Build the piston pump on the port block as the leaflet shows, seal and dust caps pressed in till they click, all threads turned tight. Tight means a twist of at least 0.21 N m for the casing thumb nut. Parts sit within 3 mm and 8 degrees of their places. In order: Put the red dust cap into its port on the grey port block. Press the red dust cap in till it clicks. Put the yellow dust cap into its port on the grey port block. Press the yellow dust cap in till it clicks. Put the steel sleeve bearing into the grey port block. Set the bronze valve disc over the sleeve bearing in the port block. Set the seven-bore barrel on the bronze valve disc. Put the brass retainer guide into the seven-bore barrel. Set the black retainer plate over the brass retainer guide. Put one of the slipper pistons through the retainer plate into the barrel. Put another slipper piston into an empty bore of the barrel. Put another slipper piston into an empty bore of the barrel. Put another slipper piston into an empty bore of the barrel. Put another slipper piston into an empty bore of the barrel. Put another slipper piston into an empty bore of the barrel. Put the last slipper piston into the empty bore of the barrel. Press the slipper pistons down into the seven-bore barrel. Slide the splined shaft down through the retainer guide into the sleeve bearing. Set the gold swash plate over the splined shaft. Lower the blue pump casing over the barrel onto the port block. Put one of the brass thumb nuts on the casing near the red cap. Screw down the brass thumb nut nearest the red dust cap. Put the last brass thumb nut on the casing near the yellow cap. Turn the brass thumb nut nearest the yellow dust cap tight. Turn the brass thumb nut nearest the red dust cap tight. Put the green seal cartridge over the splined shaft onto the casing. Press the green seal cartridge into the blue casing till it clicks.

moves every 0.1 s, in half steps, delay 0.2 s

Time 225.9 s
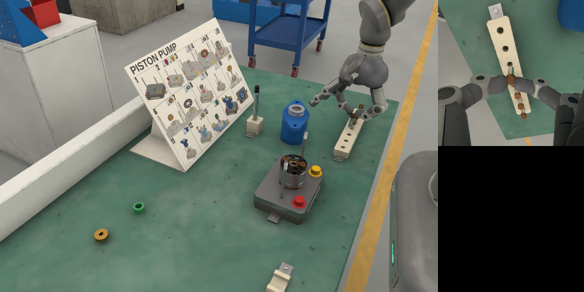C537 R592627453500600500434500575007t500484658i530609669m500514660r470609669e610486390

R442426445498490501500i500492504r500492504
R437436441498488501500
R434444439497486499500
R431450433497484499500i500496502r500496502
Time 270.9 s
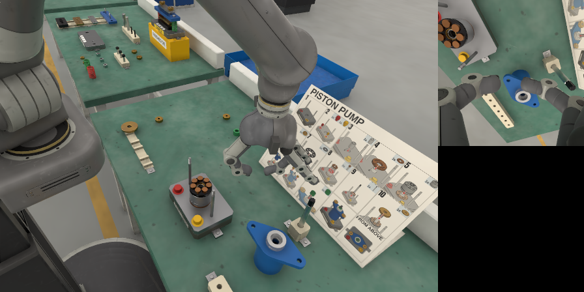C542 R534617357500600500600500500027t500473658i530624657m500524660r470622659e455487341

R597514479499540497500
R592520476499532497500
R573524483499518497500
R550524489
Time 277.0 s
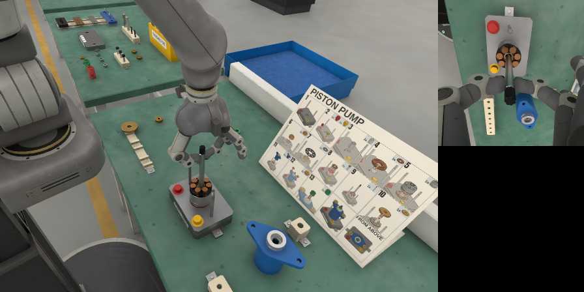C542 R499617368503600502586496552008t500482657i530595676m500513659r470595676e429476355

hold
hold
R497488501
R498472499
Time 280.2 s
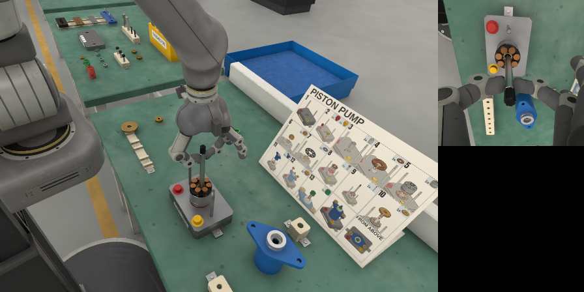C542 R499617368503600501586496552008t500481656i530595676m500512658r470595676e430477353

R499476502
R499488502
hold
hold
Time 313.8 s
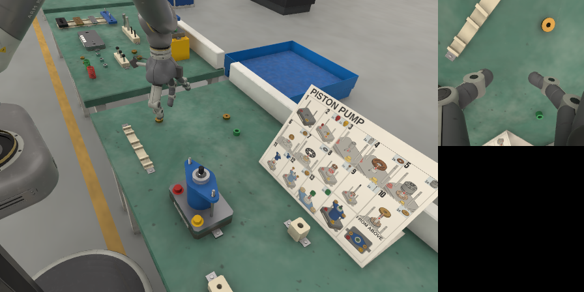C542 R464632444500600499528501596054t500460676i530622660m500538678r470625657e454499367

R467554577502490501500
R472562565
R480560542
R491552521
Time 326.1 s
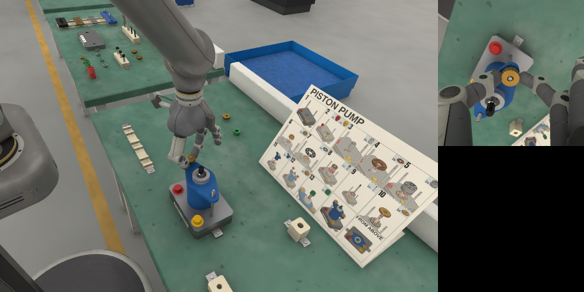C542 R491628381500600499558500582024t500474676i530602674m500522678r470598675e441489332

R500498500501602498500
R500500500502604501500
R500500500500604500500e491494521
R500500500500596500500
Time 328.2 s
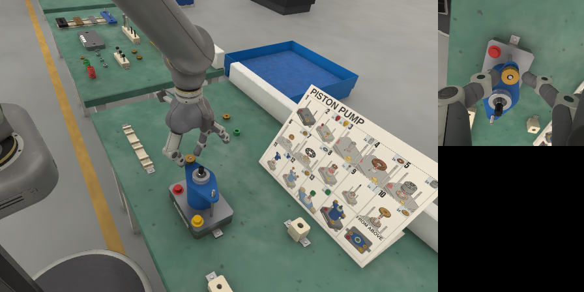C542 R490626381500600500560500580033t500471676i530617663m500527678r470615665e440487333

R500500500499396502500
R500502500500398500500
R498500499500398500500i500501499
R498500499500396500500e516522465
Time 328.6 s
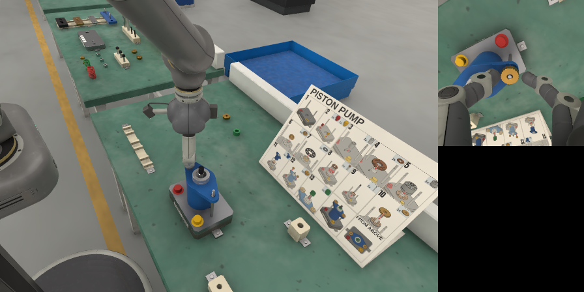C542 R490626381500600500485500599033t500471676i530624658m500527678r470624657e443490326

R500506500500396500500
R500512500500404500500
R500508500499442502500
R500502500498480499500
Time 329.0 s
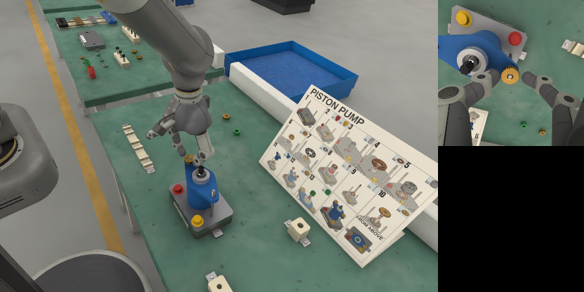C542 R490627381500600500419500558033t500471676i530623658m500527678r470625657e446495318

hold
R498500499500502500500
R500500500t500506500m500495500
hold
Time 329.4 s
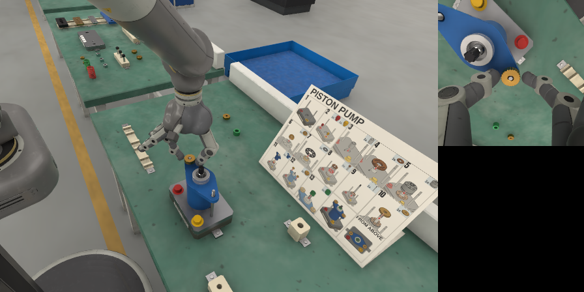C542 R490628381501600500406501535033t500471676i530623658m500527678r470625657e448496317

Rt500506500m500494500
Rt500502499m500499499
Rt500506498i500500499m500494498r500499501
Rt500509497i500497503m500488496r500495504
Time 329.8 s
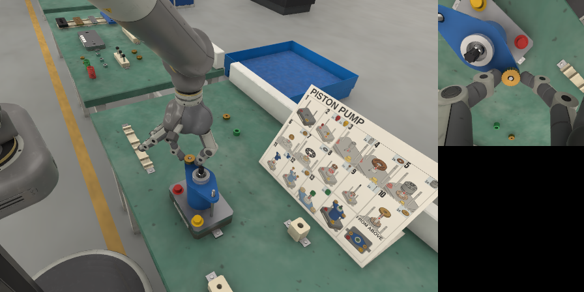C542 R490628381500600500406501535026t500474677i530623658m500524679r470625657e448496317

R497500501500506500500t500512496i500493506m500484495r500491507
R497500501500544500500i500492506m500485495r500492506
R499500502500584500500i500491506r500492506e491488521
R499498502500602500500i500493505r500492505
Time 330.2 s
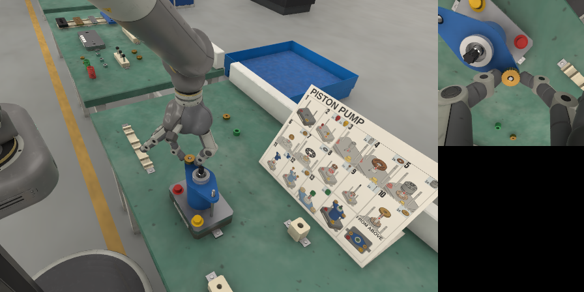C542 R490628381500600500409500541024t500475676i530618663m500522678r470618663e448496317

R500500500500604500500i500492505r500492505
R500500500500604500500i500492505r500492505
R499498502501604498500r500492505
R499500502501604498500i500494503r500492505e486484529
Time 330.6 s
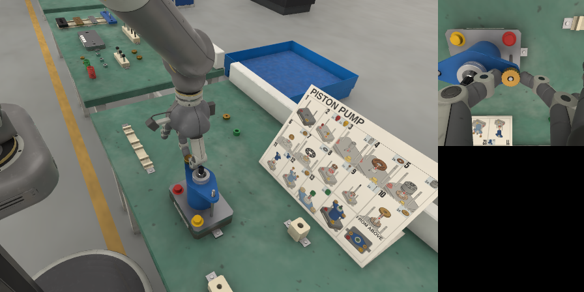C542 R490628381500600499462501593024t500475676i530608670m500522678r470609669e446493323

R499500502500604500500i500495502r500491504
R502500501502604501500
R502500501501604498500i500495502r500495502
R500498500501604498500
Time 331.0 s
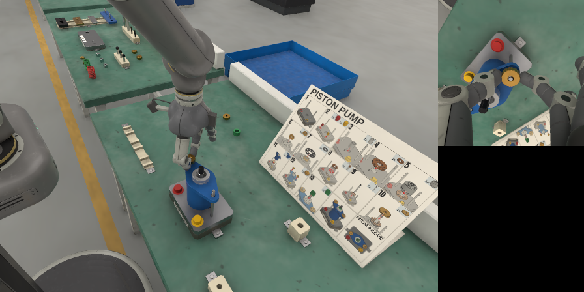C542 R490628381500600499540500592024t500475676i530600674m500522678r470598675e442489330

R502500501500604500500e489492524
R502500501500604500500
R502498501501604498500
R500500500501604498500
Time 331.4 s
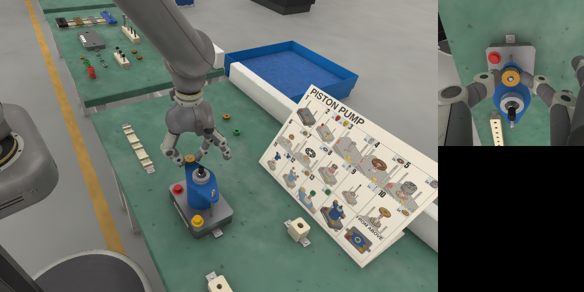C542 R490628381500600499594500535024t500475676i530596675m500522678r470595676e439487337

R500500500500596500500
R502500501500558500500
R502498501500520500500
hold
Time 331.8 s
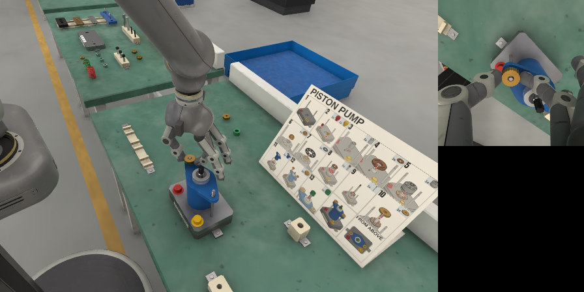C542 R490628381500600499593500464024t500475676i530596676m500522678r470595676e437485343

R502500501
Rt500509497i500499501m500489496
R502496501t500503499i500499500m500496499
R502492501501492498500t500499500i500500499m500501500
R502492501500456500500t500498500i500501500m500502500e500500481
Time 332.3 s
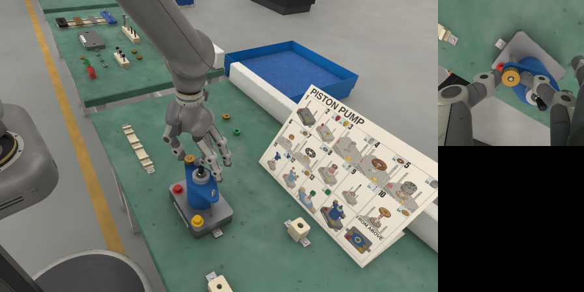C542 R490628381500600499592500461025t500475676i530596676m500523678r470595676e437485344

R500492500500416500500t500497500i500501500m500503500e508502472
R501496498500398500500t500497500m500503500e508504472
R500498500500396500500
R499500502499396502500
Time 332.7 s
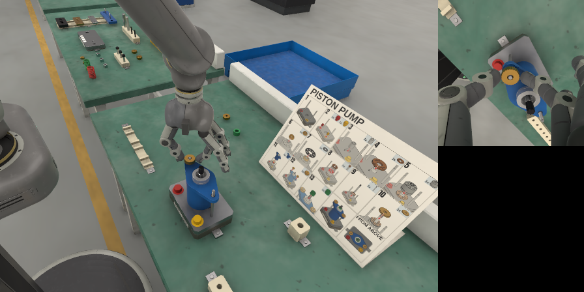C542 R491627381501600500600499503030t500472677i530596676m500525678r470595676e437485341

R500502500499396502500i500512494r500512494
R500502500500396500500t500500499i500518489r500517491e514512466
R498500499500396500500i500518489r500517490
R498498499500396500500i500516489r500516489
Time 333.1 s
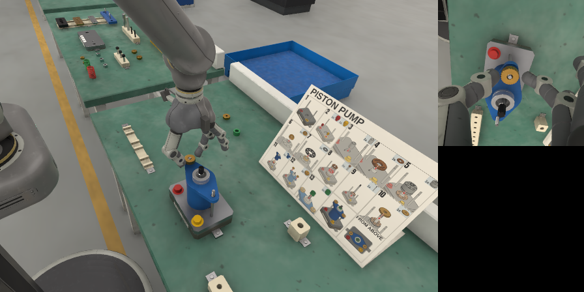C542 R491627381500600500568500573034t500470677i530602673m500527679r470601673e439487335

R499500502499396502500i500511491r500513490e516516468
R500500500498398499500i500507494r500510492
R498500499498398499500i500503497
R498500499500398500500i500503497e518520464
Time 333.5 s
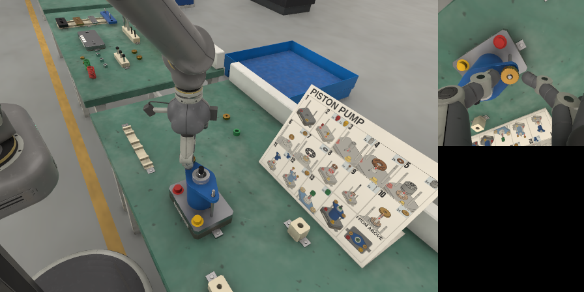C542 R490627381500600500494500600034t500470676i530621660m500527679r470620660e442490328

R500502500499396502500i500503497
R501508498499396502500i500503497r500501499
R500510500500404500500i500503497
R497506501500442500500i500503497e510518480
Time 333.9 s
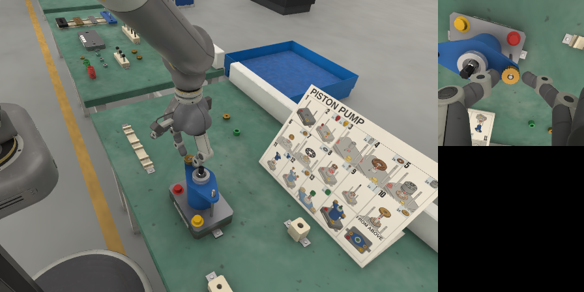C542 R490627381500600500425500566034t500470676i530618662m500527679r470624657e446493320

R500502500500480500500i500503497
hold
Ri500505496
Rt500504500i500509492m500495499
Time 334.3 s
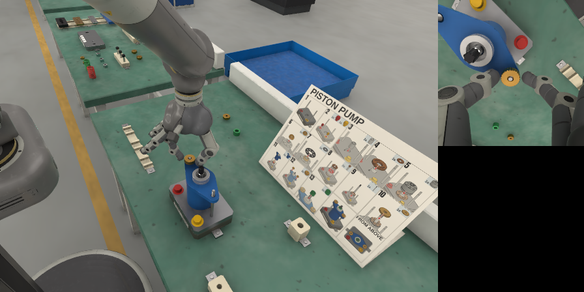C542 R490628381500600500406500534034t500470676i530616664m500527679r470625657e448497316

Rt500505500m500494499
Rm500494500
Rt500499500m500499500
Rt500503499i500504496m500495498r500499501
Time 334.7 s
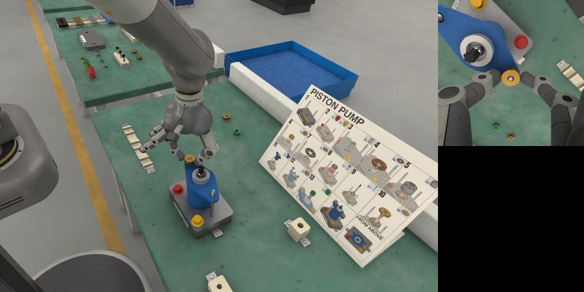C542 R490628381500600500406500535027t500473676i530620661m500523678r470625657e448497316

Rt500507498i500500499m500490496r500494505
R500500500500508500500t500510497i500496503m500486495r500493506
R500500500500544500500i500494505r500492506
R499500502500584500500t500509497i500495504m500486495r500492506
R499500502500600500500i500497502r500492506
R500500500500604500500i500497502r500492505e488482530
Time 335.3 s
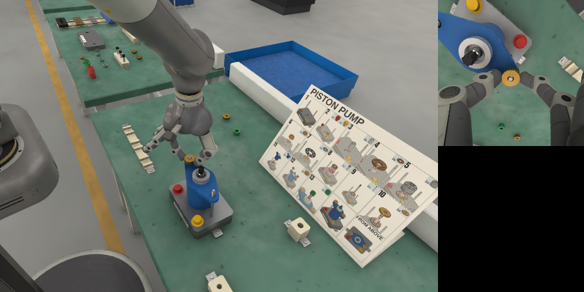C542 R490628381500600500412500548025t500474676i530613667m500522677r470618662e448496318

R500500500500604500500t500510497m500487496r500492505
R500500500500604500500i500497502r500492505
R500500500500604500500r500492505e488484530
R500500500501604498500r500492504
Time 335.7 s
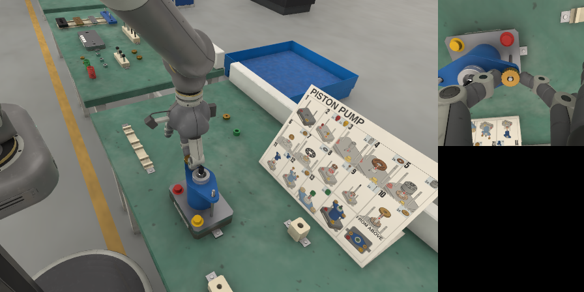C542 R490628381500600500472500596024t500474676i530609669m500522677r470608669e445492325

R500500500501604498500r500492504
R500500500500604500500
R500500500500602500500e491492525
R500500500500602500500
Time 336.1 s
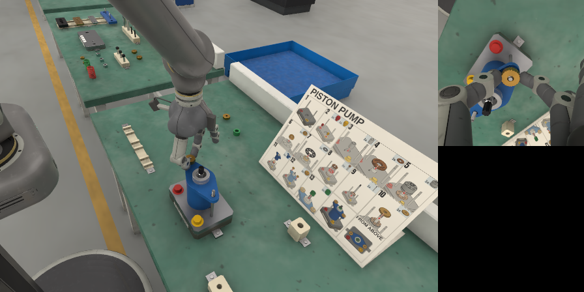C542 R490628381501600500549500587024t500474676i530607671m500522678r470599674e441488332

R500500500500604500500
R500500500500604500500
R500500500501604498500
R500500500501596498500
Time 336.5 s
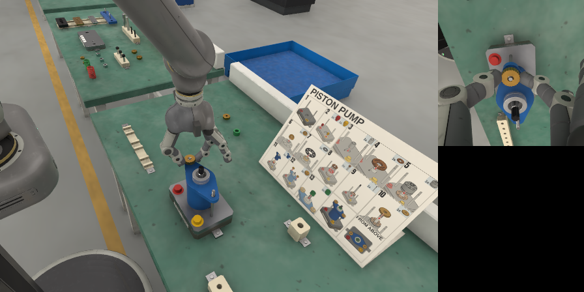C542 R490628381500600499597500526024t500475675i530607671m500522678r470596676e439486339

R500500500500560500500e497498508
hold
hold
hold
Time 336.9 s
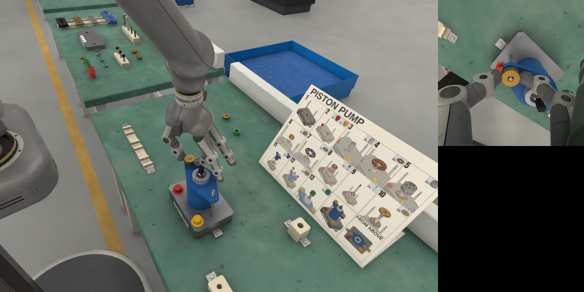C542 R490628381500600500592500462024t500475675i530607671m500522678r470596676e437485343

R502496501t500505499m500493498
R502492501500492500500t500499500m500499500
R500492500500456500500t500499500m500501500
R500492500500416500500t500498500m500503500
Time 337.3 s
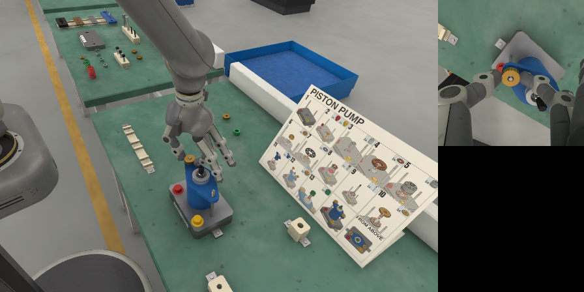C542 R490628381500600500592500461025t500474676i530607671m500522678r470596676e437485343

R500496500500400500500
R500500500500396500500e511508472
R499500502499396502500
R499500502499396502500i500503498m500501500r500505497
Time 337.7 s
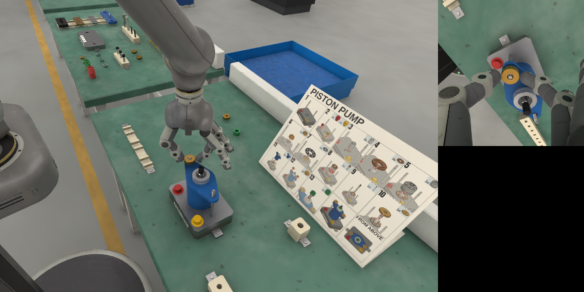C542 R491627381501600500599499513030t500472676i530607671m500525678r470596676e437485340

R500500500500396500500i500510493r500516491e513512468
R500500500500396500500t500499500i500513490m500501500r500517490
R498500499500398500500i500511491r500515491
R497500501499398502500i500505496r500512492e516516465
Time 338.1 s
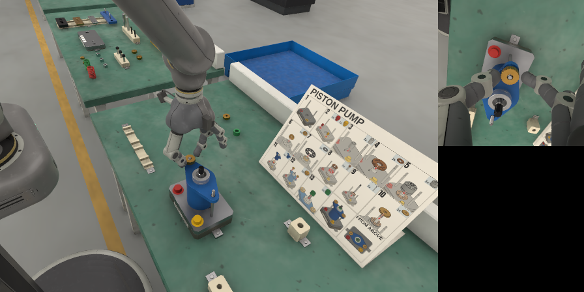C542 R490627381500600500560500580031t500472676i530610669m500526678r470601673e440487333

R500500500500396500500i500509493r500510492
R501500498500396500500r500507494
R498500499500396500500i500505496r500505496
R497502501498398499500i500503497
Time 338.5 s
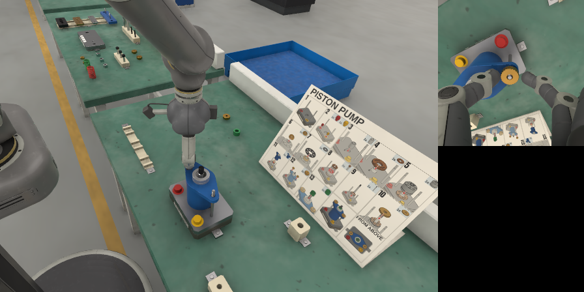C542 R490627381500600500485500599033t500471676i530619662m500527678r470620661e443491326

R500508500498398499500e522524466
R500510500499404502500
R501508498499440502500
R500502500500480500500
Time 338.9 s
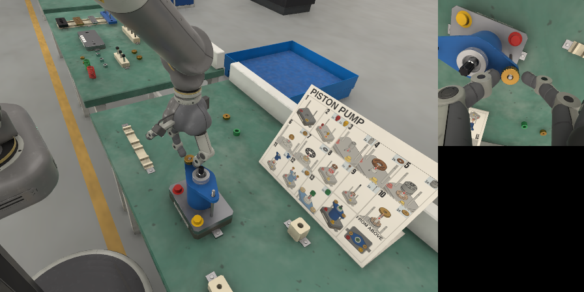C542 R490627381501600500419501559033t500471676i530624657m500527678r470625657e446495319

hold
hold
Rt500505500m500495500
Rt500506500m500494500
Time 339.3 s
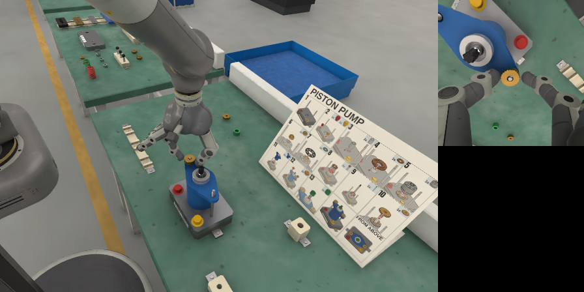C542 R490628381500600500406500535033t500471676i530625657m500527678r470625657e448497316

hold
Rt500502499m500498499
Rt500505498i500498502m500493497r500499501
Rt500508497i500493506m500487495r500495504
R500500500500506500500t500511496i500493506m500484494r500491508
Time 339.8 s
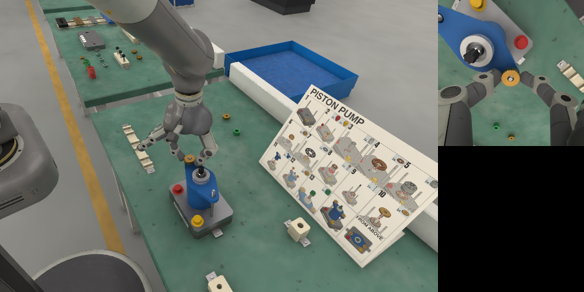C542 R490628381500600500406500535027t500474677i530625657m500523679r470625657e448497316

R500500500500544500500i500492506m500485495
R499500502500584500500i500492506r500492506
R499500502500602500500i500492506r500492506
R499500502500604500500i500492505r500492505e486482529
